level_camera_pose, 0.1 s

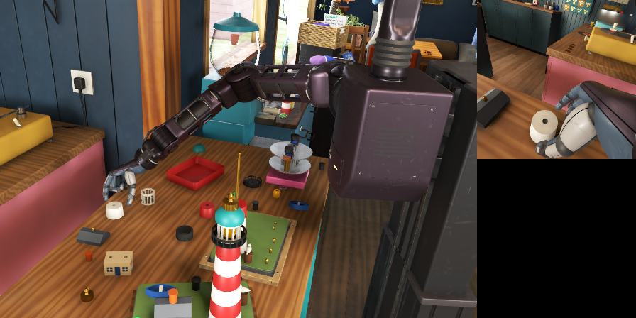R -289 610 976, -13 88 -45, -96 0 28, 36, tips 13 6 105, 12 73 105, 6 37 62, -8 33 55, -18 32 50. Base. Camera 652, 2 44 90, 100 -5 0
R428652494487588455404500528036t500500500i500500500m500500500r500500500l500500500 B500500500

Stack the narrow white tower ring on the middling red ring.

R426657492487588455404500528034t500503500i500497500m500500499r500500499
